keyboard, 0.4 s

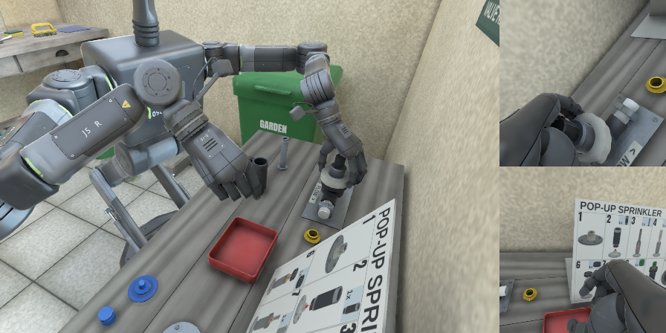R 2 324 390, 35 91 24, 57 0 -82, 22, tips 15 21 124, 15 72 126, 7 44 74, -10 41 66, -21 39 60. L 230 431 570, 0 100 0, -70 -1 71, 68, tips 16 -7 125, 22 -90 125, 4 -90 125, -12 -82 122, -28 -85 109. Base. Camera 511, 1 58 81, 100 -2 0

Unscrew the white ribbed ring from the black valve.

L> q46 x15 ring -1 -3 0
